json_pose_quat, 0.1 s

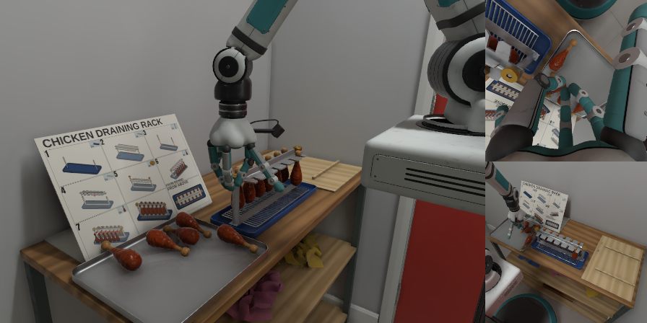R 454 183 955, 0 0 -100, 23 97 0, 8, tips 0 -14 147, 112 -36 130, 8 9 149, -7 8 149, -112 -37 129. Base. Camera 0 747 1234, 57 -76 -30, -79 -61 2
{"arm": {"position": [0.454, 0.183, 0.955], "rotation": [0.001, -0.114, -0.993, 0.001], "gripper": 0.008, "thumb": [0.000, -0.014, 0.147], "index": [0.112, -0.036, 0.130], "middle": [0.008, 0.009, 0.149], "ring": [-0.007, 0.008, 0.149], "little": [-0.112, -0.037, 0.129]}, "base": [0.000, 0.000, 0.000]}

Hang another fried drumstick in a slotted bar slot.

{"arm": {"position": [0.456, 0.187, 0.952], "rotation": [0.001, -0.273, -0.962, 0.001], "gripper": 0.023, "thumb": [0.000, -0.019, 0.147], "index": [0.113, -0.037, 0.128], "middle": [0.012, 0.017, 0.149], "ring": [-0.010, 0.014, 0.146]}}
